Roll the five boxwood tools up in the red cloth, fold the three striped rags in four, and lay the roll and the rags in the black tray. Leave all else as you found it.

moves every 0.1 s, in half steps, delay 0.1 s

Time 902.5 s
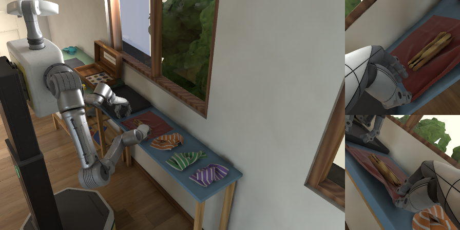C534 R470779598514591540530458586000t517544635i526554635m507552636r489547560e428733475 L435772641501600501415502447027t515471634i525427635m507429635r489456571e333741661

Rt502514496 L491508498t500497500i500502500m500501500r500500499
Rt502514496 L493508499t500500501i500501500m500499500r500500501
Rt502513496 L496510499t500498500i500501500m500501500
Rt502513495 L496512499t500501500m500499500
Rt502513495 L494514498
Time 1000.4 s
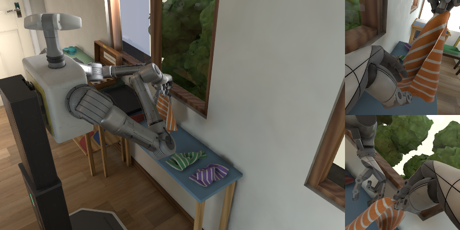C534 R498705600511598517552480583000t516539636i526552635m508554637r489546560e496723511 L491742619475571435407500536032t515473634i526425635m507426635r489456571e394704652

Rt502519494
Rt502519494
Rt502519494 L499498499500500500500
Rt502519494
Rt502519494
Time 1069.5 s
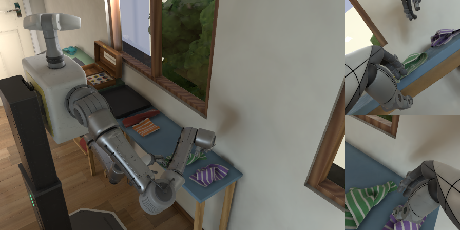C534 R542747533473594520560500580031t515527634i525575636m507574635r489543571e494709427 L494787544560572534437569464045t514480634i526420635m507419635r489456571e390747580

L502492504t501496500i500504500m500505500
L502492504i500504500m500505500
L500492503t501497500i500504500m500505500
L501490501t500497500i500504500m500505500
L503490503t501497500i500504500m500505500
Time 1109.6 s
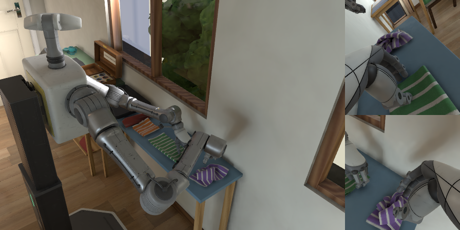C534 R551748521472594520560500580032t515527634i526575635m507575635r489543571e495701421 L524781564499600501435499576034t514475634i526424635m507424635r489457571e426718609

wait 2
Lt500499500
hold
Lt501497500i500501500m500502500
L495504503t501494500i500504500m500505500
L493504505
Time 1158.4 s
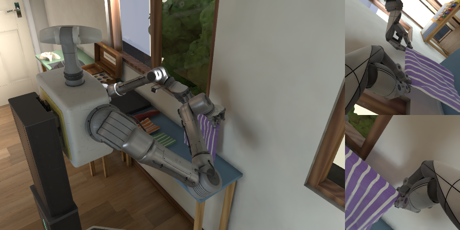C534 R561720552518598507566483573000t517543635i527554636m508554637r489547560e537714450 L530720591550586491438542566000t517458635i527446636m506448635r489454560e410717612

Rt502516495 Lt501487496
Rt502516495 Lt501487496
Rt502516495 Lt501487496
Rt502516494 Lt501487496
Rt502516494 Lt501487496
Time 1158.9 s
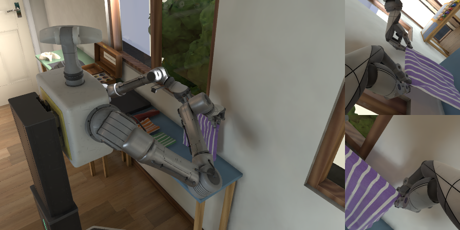C534 R561720552518598507566483573000t517543635i527554636m508554637r489547560e537714450 L530720591550586491439543567000t517457635i527445636m506448635r489454560e409717612

Rt502516494 Lt501487496
Rt502516495 Lt501487496
Rt502516495 Lt501487495
Rt502516495 Lt501487495
Rt502516494 Lt501487495
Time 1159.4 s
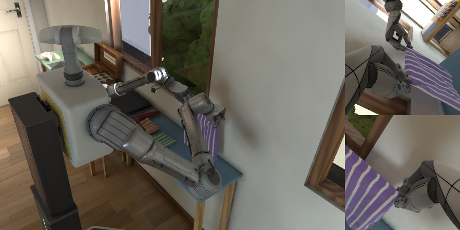C534 R561720552518598507566483573000t517543635i527554636m508554637r489547560e537714450 L530720591550586491439543566000t517457635i527445636m506448635r489454560e409717612

Rt502516494 Lt501487496
Rt502516494 Lt501487496
Rt502516495 Lt501487496
Rt502516495 Lt501487496
Rt502516495 Lt501487496
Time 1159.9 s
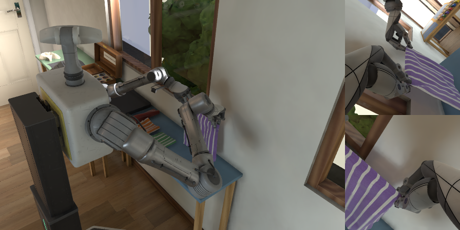C534 R561720552518598507566483573000t517543635i527554636m508554637r489547560e537714450 L530720591550586491439543567000t517457635i527445636m506448635r489454560e409717612

Rt502516495 Lt501487496
R501500499501500501500t502516494 L500498500t501487495
R507504501503500503500t502516494 L503502503503498503500t501487495
R512508505504500504500t502516494 L509506508506498502500t501488495
R517514507507498507500t502516495 L515512510509498505500t501487496
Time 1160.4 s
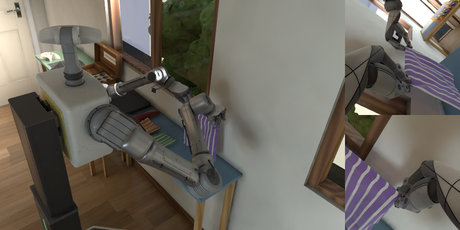C534 R562721552517598508566483573000t517543635i527554636m508554637r489547560e537714450 L531721591550587493438541567000t517457635i527445636m506448635r489454560e410717612

R520518507507498507500t502516495 L516518512509498505500t501487496
R519522506507498507500t502516495 L513520509510498504500t501487496
R511522502t502516494 L506520508509498502500t501488496
R498522496503500503500t502516494 L496520499506498500500t501488496
R488522489t502516494 L485520492505498497500t501488495
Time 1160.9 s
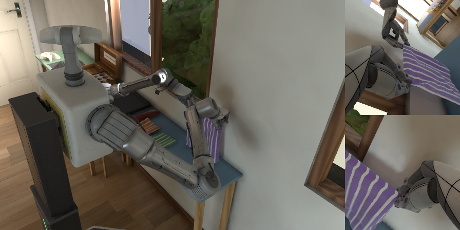C534 R566726555512599512566483573000t517543635i527554636m508554637r489547560e536716449 L535726594547588499436535568000t517457635i527445636m506448635r489454560e413716611

R481522483t502516495 L477522487t501488495
R476524479t502516495 L472526483504498498500t501488495
R475528477t502516495 L470528479504498496500t501488496
R475528477t502516494 L470528479504498496500t501488496
R473528476t502516494 L470528479t501488496
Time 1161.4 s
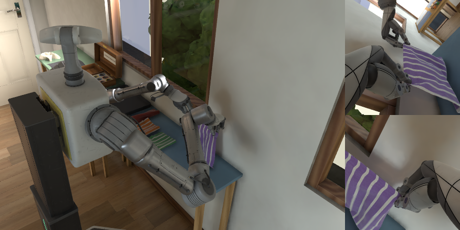C534 R561733551512599513566483573000t517544635i527554636m508554637r489547560e532720444 L529733590550586503436535569000t517457634i527445636m506449635r489454560e407721608

R473528476t502516494 L469530481503498500500t501488496
R473530476t502516495 L469530478503498497500t501488496
R470532476t502516495 L469532478t501488496e467528474
R469532475t502516495 L466532478504500498500t501488496
R467532474t502516494 L465532477t501488496
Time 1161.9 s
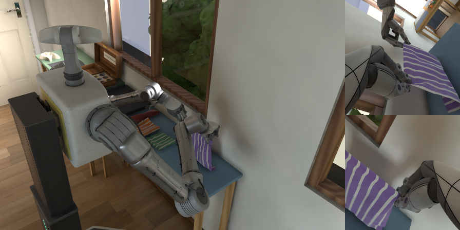C534 R553740545512598513566483573000t517544635i527554636m508554637r489547560e526725438 L522741585552585505436535568000t517456634i527445636m506451634r489454560e398728603

R470534473t502516494e477514469 L466532475503498497500t501488496
R470534473t502516494 L467532476503498497500t501488496
R472534475t502516495 L469534478503498497500t501488496
R470534476t502516495 L469534478504498498500t501488496
R470534476t502516495 L467534476504498498500t501488496
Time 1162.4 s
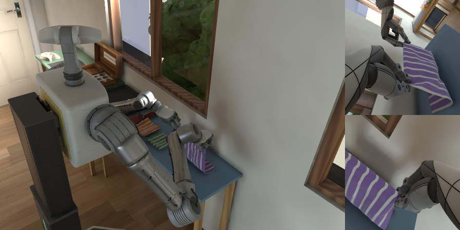C534 R546749539512598513566483573000t517543635i527554636m508554637r489547560e519730430 L515749579554584508436535568000t517456634i527444636m506450634r489454560e389734596

R469532475t502516494 L467534476504498496500t501488496
R472532475t502516494 L469534478504498496500t501488496
R472534475t502516494 L469534478505498497500t501488496
R470534476t502516495 L469532478t501488496e467516465
R469532475t502516495 L467530476t501488496e467514468
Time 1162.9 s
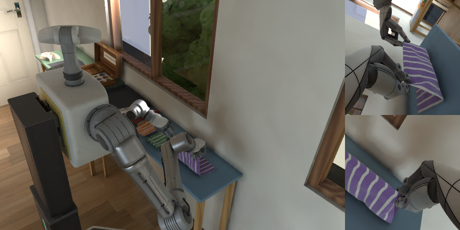C534 R539758533512598513566483573000t517543635i527554636m508554637r489547560e511734423 L507758573556582512436534569000t517456634i527444636m506450634r489454560e379739587

R469530475t502516495 L466528478t501488496
R469530475t502516494 L466530478500500500500t501488496
R469528475t502516494 L468530479t501488496
R469528475t502516494e474504472 L467530476t501488496
R469528475t502516495 L467528476t501488496
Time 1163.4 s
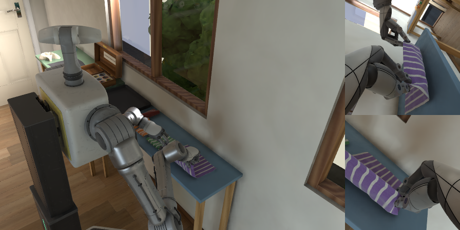C534 R531766527512598513566483573000t517543635i527554636m508554637r489547560e503737417 L500766567557581512436535569000t517456634i527444636m506450634r489454560e371742580

R472524475t502516495 L469524478t501488496
R473520476t502516495 L470518479t501488496
R472518478t502516494 L472516480t501488496
R473514479t502516494 L473512482t501488496
R475510477t502516494 L472510480t501488496
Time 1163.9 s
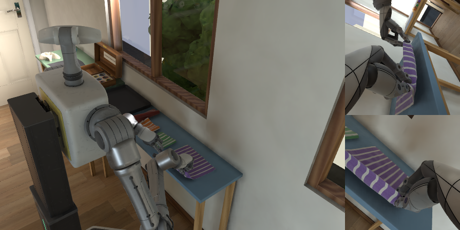C534 R524771522512598513566483573000t517544635i527554636m508554637r489547560e495738410 L493771561557581512436534569000t517456634i527444636m506450634r489454560e363742574

R475508477t502516495 L472508480t501488496
R475508477t502516495 L472508480t501488496
R473508479t502516495 L473506482t501488496
R476506482t502516494 L475506483t501488496e477500477
R479504484t502516494 L478504486t501488496
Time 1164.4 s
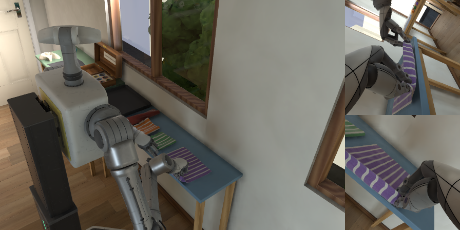C534 R517773517512598513566483573000t517544635i527554636m508554637r489547560e489738405 L486774556557581512436535569000t517456634i527444636m506450634r489454560e357742570

R484504485t502516494 L481504488t501488496
R489504488t502516495 L488502492t501488496
R492502491t502516495 L491502495t501488496
Rt502516495e505496494 Lt501488496
Rt502516494 Lt501488496
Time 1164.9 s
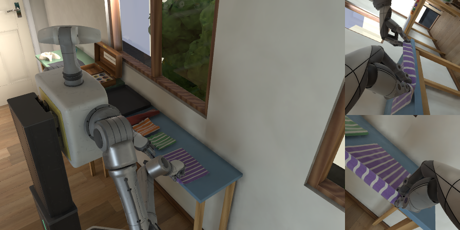C534 R514774514512598513566483573000t517544635i527554636m508554637r489547560e485738402 L483775554557581512436535569000t517456634i527444636m506450634r489454560e353742566

Rt502516494 Lt501488496
Rt502516494 Lt501488496
R501498499t502516495 L499496501t501488496
R504492501497500503500t502516495 L503490505499502501500t501488496
R512484505495502506500t502516495 L510480509497504503500t501488496
R518476510492504509500t502516494 L519472514495506506500t501488496
